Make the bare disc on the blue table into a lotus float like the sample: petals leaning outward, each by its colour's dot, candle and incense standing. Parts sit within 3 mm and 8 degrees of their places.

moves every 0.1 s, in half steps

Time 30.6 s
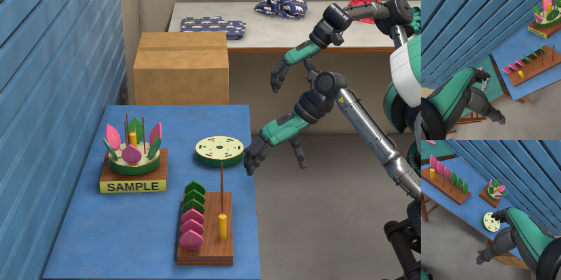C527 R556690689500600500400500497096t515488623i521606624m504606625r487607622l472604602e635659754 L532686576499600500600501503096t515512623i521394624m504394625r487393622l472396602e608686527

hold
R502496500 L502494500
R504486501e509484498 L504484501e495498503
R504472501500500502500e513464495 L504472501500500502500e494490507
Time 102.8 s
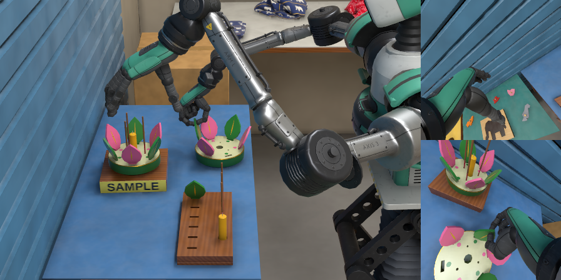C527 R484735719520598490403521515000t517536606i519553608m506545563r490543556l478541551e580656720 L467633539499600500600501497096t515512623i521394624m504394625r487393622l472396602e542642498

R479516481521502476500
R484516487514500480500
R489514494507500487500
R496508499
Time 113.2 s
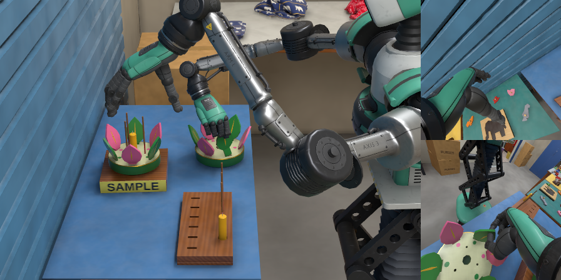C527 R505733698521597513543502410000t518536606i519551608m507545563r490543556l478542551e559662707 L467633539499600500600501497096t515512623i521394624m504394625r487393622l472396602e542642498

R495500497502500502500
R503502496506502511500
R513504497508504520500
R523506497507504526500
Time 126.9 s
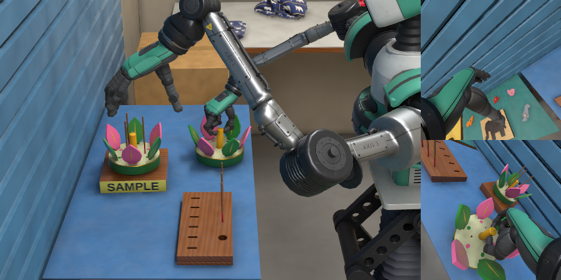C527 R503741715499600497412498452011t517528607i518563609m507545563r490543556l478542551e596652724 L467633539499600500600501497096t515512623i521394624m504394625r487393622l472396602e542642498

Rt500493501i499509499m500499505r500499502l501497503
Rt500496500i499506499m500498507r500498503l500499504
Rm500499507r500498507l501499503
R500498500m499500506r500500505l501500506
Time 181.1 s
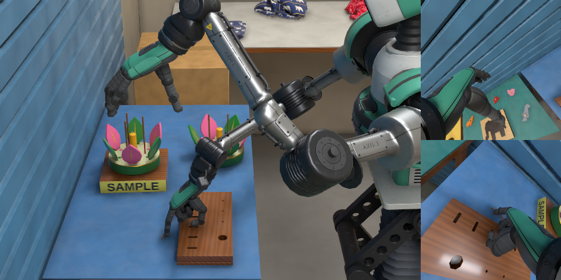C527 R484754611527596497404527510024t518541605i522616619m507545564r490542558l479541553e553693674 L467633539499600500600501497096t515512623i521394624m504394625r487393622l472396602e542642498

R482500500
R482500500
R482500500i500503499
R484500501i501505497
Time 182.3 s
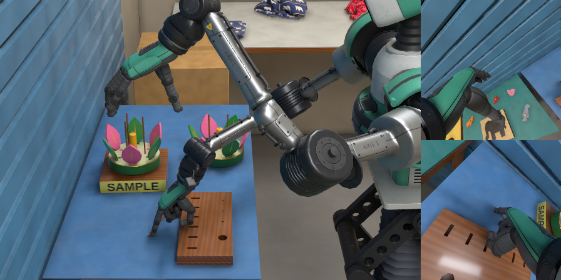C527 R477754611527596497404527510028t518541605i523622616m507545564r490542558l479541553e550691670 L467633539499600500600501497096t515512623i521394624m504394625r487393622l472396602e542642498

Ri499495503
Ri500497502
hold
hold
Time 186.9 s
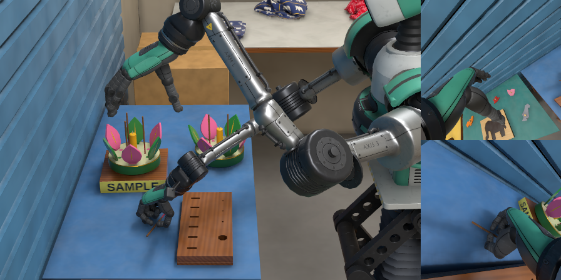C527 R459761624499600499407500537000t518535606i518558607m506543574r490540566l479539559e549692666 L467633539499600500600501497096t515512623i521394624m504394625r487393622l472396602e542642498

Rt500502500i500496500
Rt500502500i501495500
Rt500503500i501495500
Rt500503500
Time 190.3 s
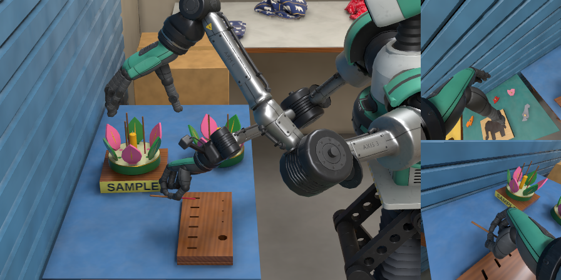C527 R470734614459585467444505583000t518538606i520553607m506545563r490543556l478542551e559699673 L467633539499600500600501497096t515512623i521394624m504394625r487393622l472396602e542642498

R533492476480538527500e525528479
R534492474482540529500e522526472
R534494474484540529500e522526464
R536496473486538530500
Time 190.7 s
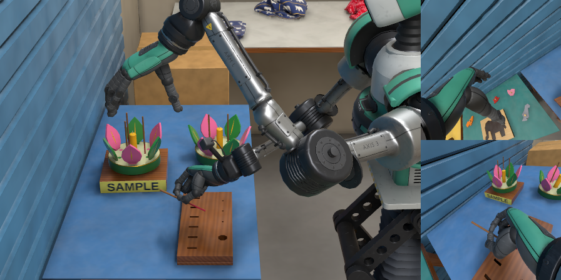C527 R476732609434570473468507595000t518538606i520552607m506545563r490543556l478542551e564705667 L467633539499600500600501497096t515512623i521394624m504394625r487393622l472396602e542642498

R540498474488538530500
R543502472490536531500
R540508475492532529500
R537514479495526524500
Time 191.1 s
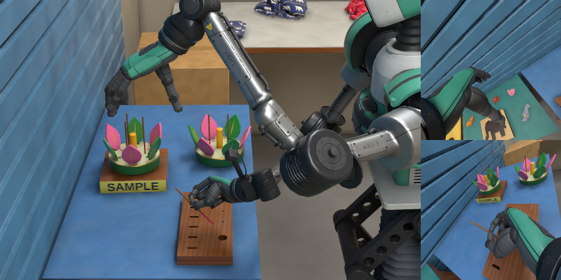C527 R484732604415552487491509599000t518538606i520552607m506545563r490543556l478542551e569710657 L467633539499600500600501497096t515512623i521394624m504394625r487393622l472396602e542642498

R529518486497516514500e526516464
R518518493498508508500e525514477
R510514500
R506506499
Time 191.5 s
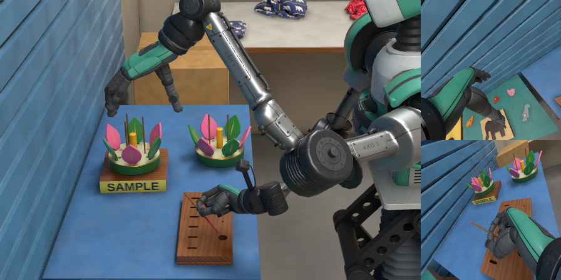C527 R487735602412547492496510599000t518538606i520552607m506545563r490543556l478542551e574712652 L467633539499600500600501497096t515512623i521394624m504394625r487393622l472396602e542642498

R502502500500500500500
hold
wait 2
R504504499500502502500
R507508497499502506500t500505498i501494496
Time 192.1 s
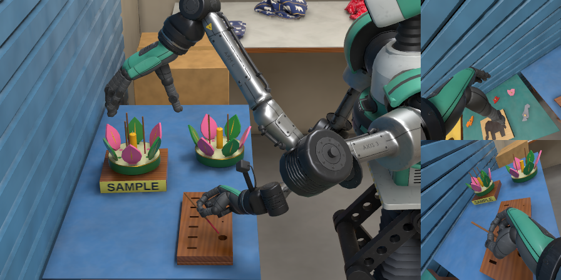C527 R488735602412546492496510599000t518538606i520552607m506545563r490543556l478542551e574712652 L467633539499600500600501497096t515512623i521394624m504394625r487393622l472396602e542642498

R511514496
R511516498
R513516498
R511516498e518506493
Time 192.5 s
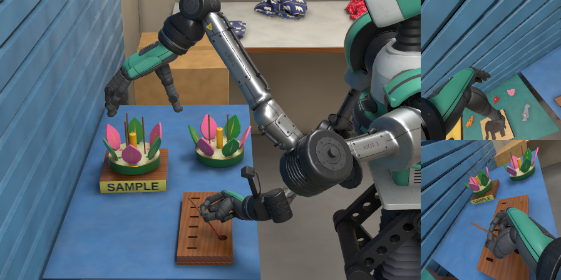C527 R490738602411545492496510599000t518538606i520552607m506545563r490543556l478542551e576713651 L467633539499600500600501497096t515512623i521394624m504394625r487393622l472396602e542642498

R509514498498500498500e520508490
R506514499499500496500e518506490
R504512501499500494500
R502510500498500491500
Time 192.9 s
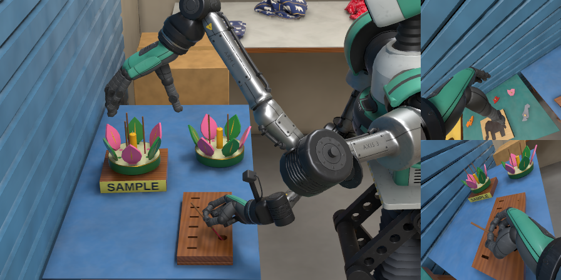C527 R491741602412547492497511599000t518538606i520552607m506545563r490543556l478542551e579714650 L467633539499600500600501497096t515512623i521394624m504394625r487393622l472396602e542642498

R498508502498500489500
R496506501498500489500
R496504501498500491500
R496502501498500491500
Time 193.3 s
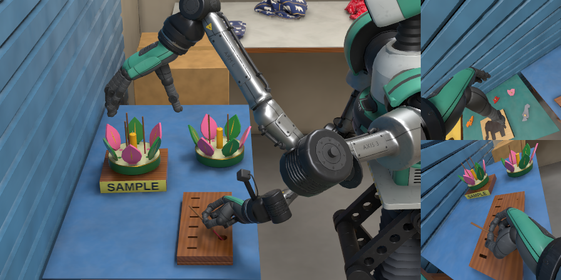C527 R491743602416553491497513599000t518538606i520552607m506545563r490543556l478542551e579714649 L467633539499600500600501497096t515512623i521394624m504394625r487393622l472396602e542642498

hold
R500500500
hold
hold
Rt500502499i500497498
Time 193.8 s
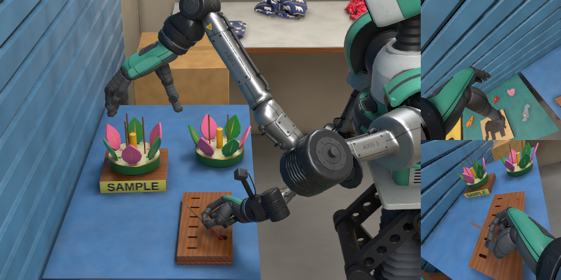C527 R491743602417555491498513599000t518538606i520552607m506545563r490543556l478542551e579714649 L467633539499600500600501497096t515512623i521394624m504394625r487393622l472396602e542642498

Rt501500500i500499500
Rt500499500i500501500
Rt500498500i500502500
Rt500497500i500503500
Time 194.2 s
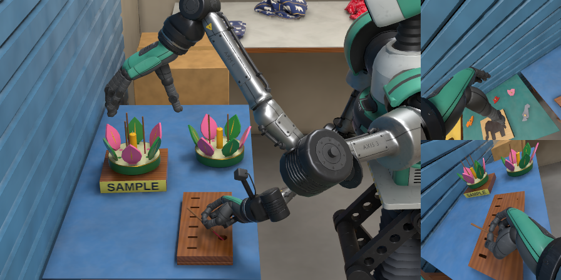C527 R491743602417555491498513599000t518537606i520554608m506545563r490543556l478542551e579714649 L467633539499600500600501497096t515512623i521394624m504394625r487393622l472396602e542642498

Rt499494500i499508500m500499503r500498502l500499502
Rt500494501i499509500m500498507r500497504
Rt499496500i498507500m500498507r500498506l501498505
Rt500499500m500499507l500499504
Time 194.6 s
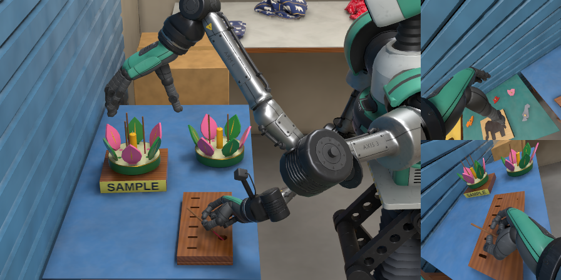C527 R491743602417555491498513599007t518531606i518563608m506543569r490540561l478540555e579714649 L467633539499600500600501497096t515512623i521394624m504394625r487393622l472396602e542642498

Rm500500505r500500503l500500503
R504496501r500500502l500500503
R512488502r500500502l501500502
R520482502m500501501r500500502
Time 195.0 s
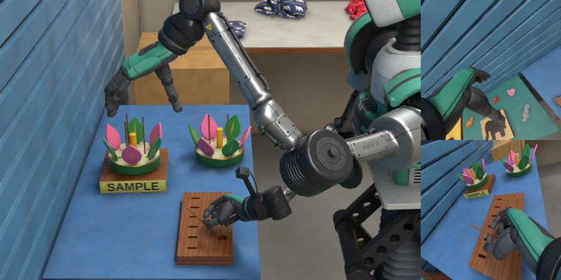C527 R492742602417555491498513599007t518531606i518563608m506543573r490540564l478540558e579714649 L467633539499600500600501497096t515512623i521394624m504394625r487393622l472396602e542642498

R524476503r500500502l501500501
R524476503r500500502l500499501
R518482502
R510490502
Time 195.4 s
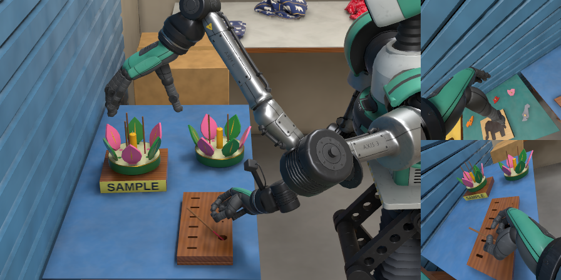C527 R497738602417555491498513599007t518531606i518563608m506544574r490540566l478539559e582715651 L467633539499600500600501497096t515512623i521394624m504394625r487393622l472396602e542642498

R504494501
hold
hold
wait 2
R505492503498496498500
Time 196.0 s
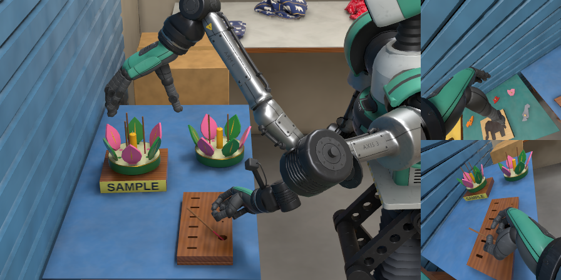C527 R497737602417555491498513599007t518531606i518563608m506544574r490540566l478539559e582715651 L467633539499600500600501497096t515512623i521394624m504394625r487393622l472396602e542642498

R509486504497488493500
R504478509496476489500
R496472511493466482500e496496558
R487468512491456476500e488490567
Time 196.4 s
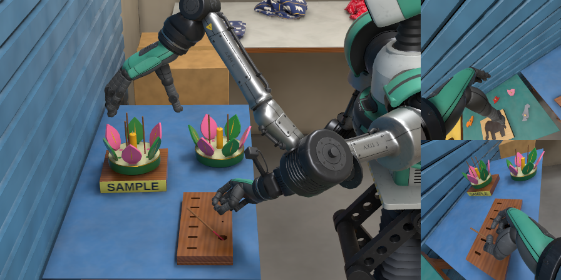C527 R498733603424561476484517597007t518531606i518563608m506544574r490540566l478539559e583715659 L467633539499600500600501497096t515512623i521394624m504394625r487393622l472396602e542642498

R479468512492448470500e484484568
R475470511494442468500e477478563
R472472508496440469500e467472552
R470476506499440467500e455468540
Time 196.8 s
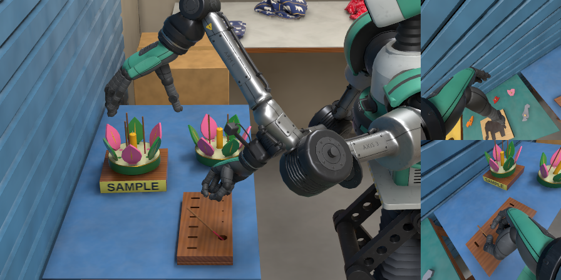C527 R494728604455573449452529583007t518531606i518563608m506544574r490540566l478539559e578711672 L467633539499600500600501497096t515512623i521394624m504394625r487393622l472396602e542642498

R469480504503440466500
R467484503505440466500
R465486501507442467500
R464492499511442467500
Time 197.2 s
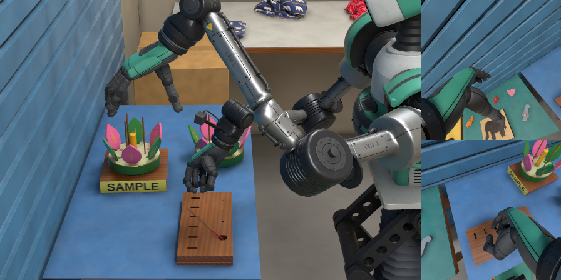C527 R489725605499581441430542558007t518531606i518563608m506544574r490540566l478539559e565703675 L467633539499600500600501497096t515512623i521394624m504394625r487393622l472396602e542642498

R462496496513440468500
R462500494517440469500
R465504491518442471500
R468512487519442475500e427428446
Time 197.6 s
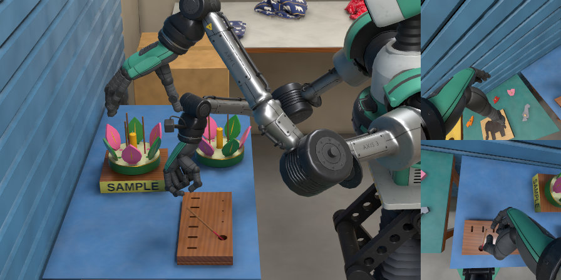C527 R483725604541581459423555531007t518531606i518563608m506544574r490540566l478539559e549692667 L467633539499600500600501497096t515512623i521394624m504394625r487393622l472396602e542642498

R469520490521446478500e434424442
R477524493520454484500e451436439
R489526494517462487500e471458441
R501522496511476494500
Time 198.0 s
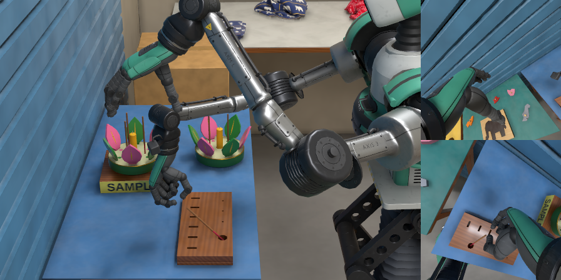C527 R479730603563577488424564511007t518531606i518563608m506544574r490540566l478539559e538678654 L467633539499600500600501497096t515512623i521394624m504394625r487393622l472396602e542642498

R509518498507490497500
R510512500
R506508501
hold
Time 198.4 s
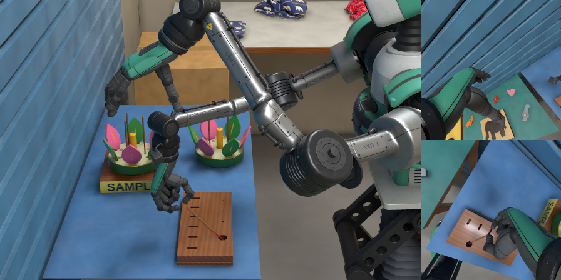C527 R480732603564576493424565510007t518531606i518563608m506544574r490540566l478539559e538679652 L467633539499600500600501497096t515512623i521394624m504394625r487393622l472396602e542642498

R500500500
hold
hold
hold
R516512501500498502500
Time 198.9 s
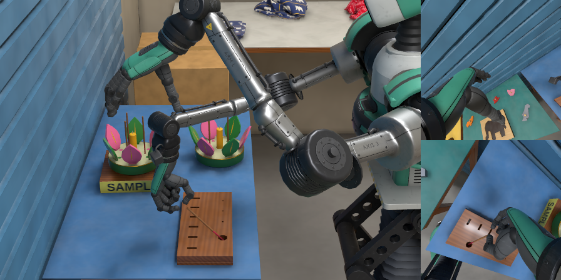C527 R480733603564577493424564510007t518531606i518563608m506544574r490540566l478539559e538679653 L467633539499600500600501497096t515512623i521394624m504394625r487393622l472396602e542642498

R531524500502498502500
R533528501
R525522499
R515514499
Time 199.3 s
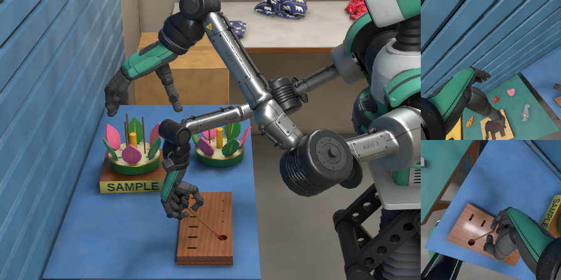C527 R486738603563577494423564510007t518531606i518563608m506544574r490540566l478539559e542684657 L467633539499600500600501497096t515512623i521394624m504394625r487393622l472396602e542642498

R506508499
R502502500
hold
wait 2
R500500498
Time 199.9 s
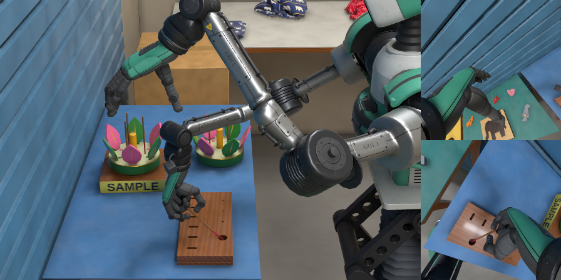C527 R487739603563577494423564510007t518531606i518563608m506544574r490540566l478539559e542685657 L467633539499600500600501497096t515512623i521394624m504394625r487393622l472396602e542642498

hold
hold
hold
Rt500505500i501495500
hold
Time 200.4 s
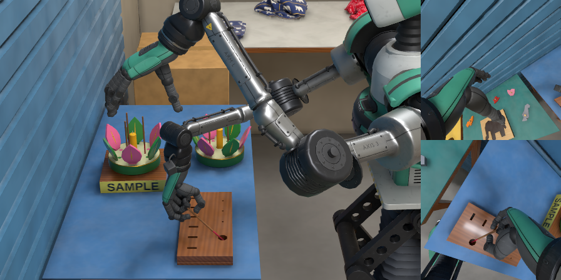C527 R487739603563577494423564510004t518533606i518561608m506544574r490540566l478539559e542685657 L467633539499600500600501497096t515512623i521394624m504394625r487393622l472396602e542642498

hold
Ri500495500
Ri500495500
Rt500501500i500495500
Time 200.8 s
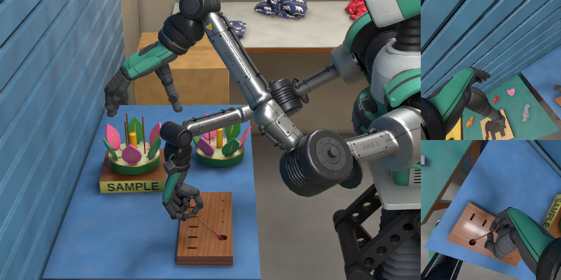C527 R487739603563577494423564510000t518536606i519555608m506544574r490540566l478539559e542685657 L467633539499600500600501497096t515512623i521394624m504394625r487393622l472396602e542642498

Rt500502500i501495500
Rt500503500
Rt500500499i500498499
Rt500503498i500497497m500500498r500500498l501500498
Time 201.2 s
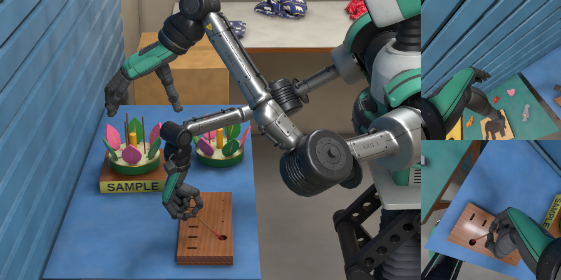C527 R487739603563577494423564510000t518536606i519553608m506544574r490540566l478539559e542685657 L467633539499600500600501497096t515512623i521394624m504394625r487393622l472396602e542642498

Rt501504497i501496496m500500497r500500497
Rm500500497l501501497
Rt501506498i501495498m500500497r500500497
Rm500500497r500500497l501500498
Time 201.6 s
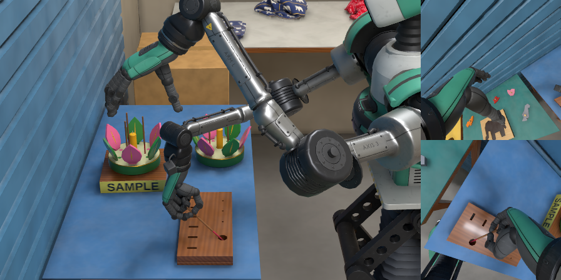C527 R487739603563577494423564510000t518537606i519553608m506544570r490540562l479540556e542685657 L467633539499600500600501497096t515512623i521394624m504394625r487393622l472396602e542642498

Rm500500497l500500498
Rt501506497m500500497r500500497l500500498
hold
R498494500i501494497m500500497r500501497l500501498
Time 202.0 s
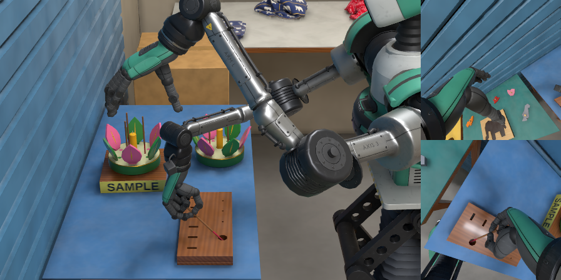C527 R487739603563577494423564510000t518537606i519553608m506544567r490540559l479540554e542685657 L467633539499600500600501497096t515512623i521394624m504394625r487393622l472396602e542642498

R492488500m500500497l500501498
R481478502r500501498l500501498
R471468502m500501498
R471460514r499501499l500501499
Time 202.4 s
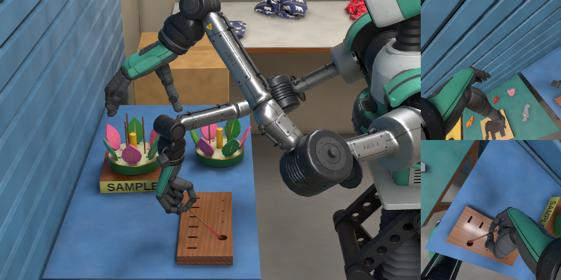C527 R482733603563577494423564509000t518537606i519552608m506545564r490541557l478541552e540682655 L467633539499600500600501497096t515512623i521394624m504394625r487393622l472396602e542642498

R478456538500504502500
R487456571499514504500e501486566
R502456598501522504500r500501499e512490599
R514454619501528506500e526498612
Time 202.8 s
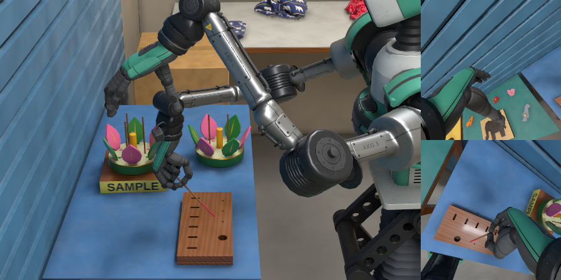C527 R481724619560579487423561519000t518537606i519552608m506545563r490542556l478542551e540678666 L467633539499600500600501497096t515512623i521394624m504394625r487393622l472396602e542642498

R521454625501532506500e541504610
R523452625503536507500
R527452626505540507500
R529452626505544507500
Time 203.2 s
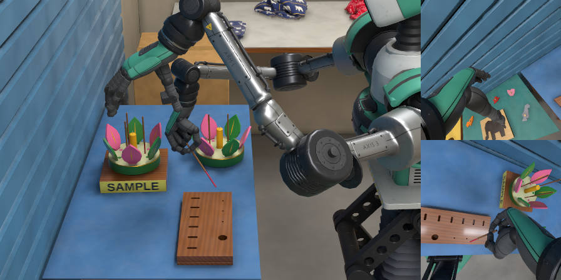C527 R486714645549583474427555541000t518537606i519552608m506545563r490543556l478542551e550678689 L467633539499600500600501497096t515512623i521394624m504394625r487393622l472396602e542642498

R529452626505546507500
R529454626507546507500e561470582
R531454627509548508500e563452582
R534456625509550506500e565454571
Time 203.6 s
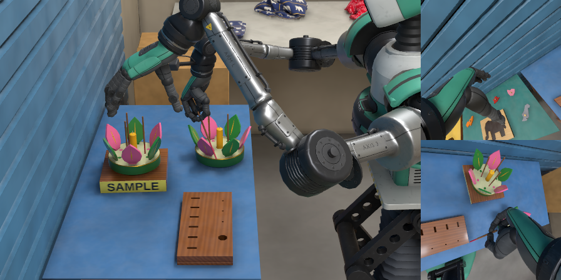C527 R491705672532588464443548566000t518537606i519552608m506545563r490543556l478542551e564672707 L467633539499600500600501497096t515512623i521394624m504394625r487393622l472396602e542642498

R534456623509550506500e564456558
R532460623509548506500
R532462625509548504500
R531470627510546502500
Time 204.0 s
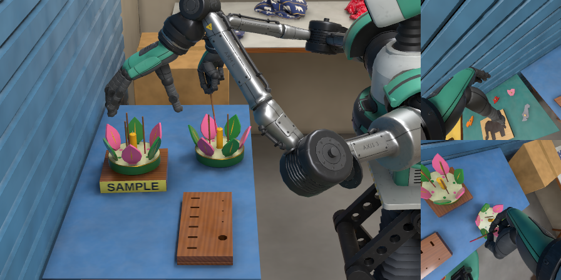C527 R498697698514591461468541586000t518537606i519552608m506545563r490543556l478542551e578663717 L467633539499600500600501497096t515512623i521394624m504394625r487393622l472396602e542642498

R531480629510544502500
R529498626510542502500
R526520622510540502500
R521550604510536500500
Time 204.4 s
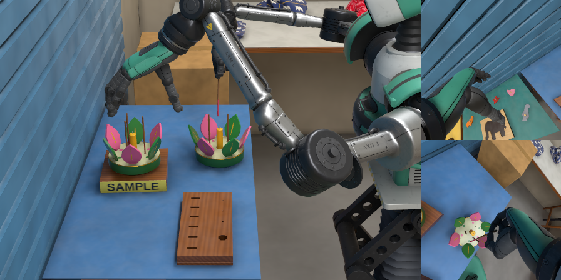C527 R504698724502594465495535594000t518537606i519552608m506545563r490543556l478542551e588656722 L467633539499600500600501497096t515512623i521394624m504394625r487393622l472396602e542642498

R516582579510532500500
R508598549508526500500
R503594525506518499500
R501574506504510501500
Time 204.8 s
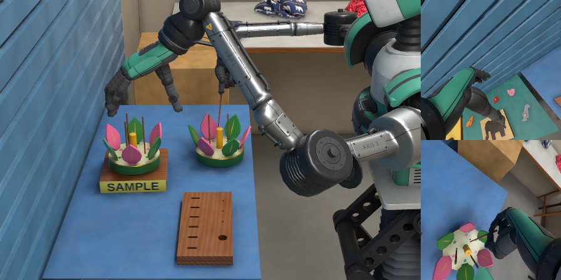C527 R505718734497595470511530595000t518537606i519552608m506545563r490543556l478542551e590658722 L467633539499600500600501497096t515512623i521394624m504394625r487393622l472396602e542642498

R502548500502506500500
R502526498
R500512498
R500506500
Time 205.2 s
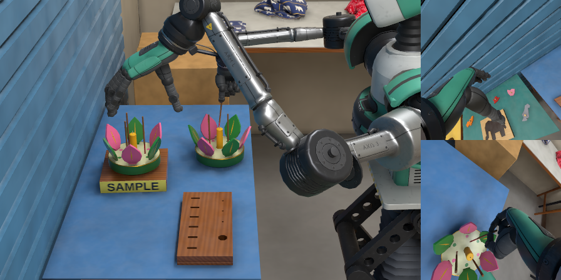C527 R505723734496595470513530595000t518537606i519552608m506545563r490543556l478542551e590660722 L467633539499600500600501497096t515512623i521394624m504394625r487393622l472396602e542642498

hold
R500500500
hold
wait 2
R500504500501500494500
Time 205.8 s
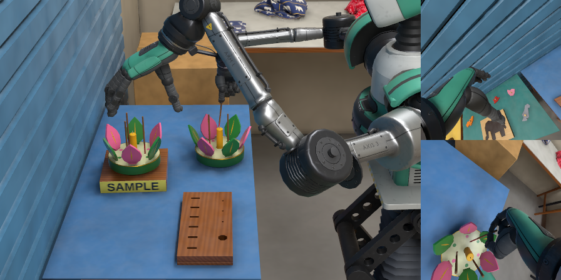C527 R505723734497595470513530595000t518537606i519552608m506545563r490543556l478542551e589661722 L467633539499600500600501497096t515512623i521394624m504394625r487393622l472396602e542642498

R498508498502498488500
R496510497502498490500
R498506498502500492500
hold
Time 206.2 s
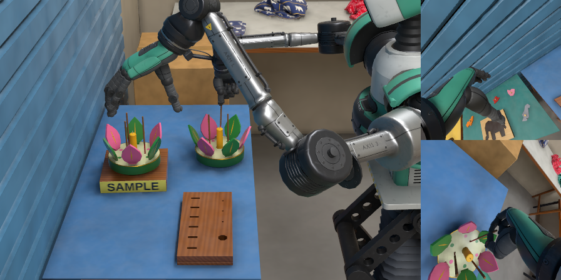C527 R505725733504596472514528595000t518537606i519552608m506545563r490543556l478542551e586664720 L467633539499600500600501497096t515512623i521394624m504394625r487393622l472396602e542642498

hold
hold
hold
hold
R500502500500498502500
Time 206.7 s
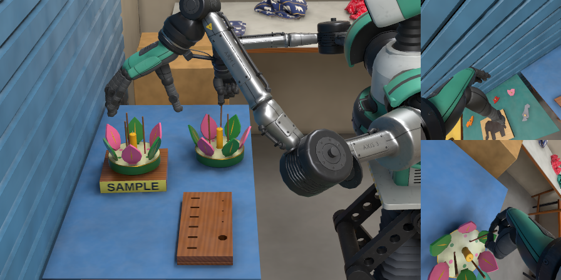C527 R505725733504596472515528595000t518537606i519552608m506545563r490543556l478542551e586664720 L467633539499600500600501497096t515512623i521394624m504394625r487393622l472396602e542642498

R502502502502496502500
R502504502
R502506500
R500508500
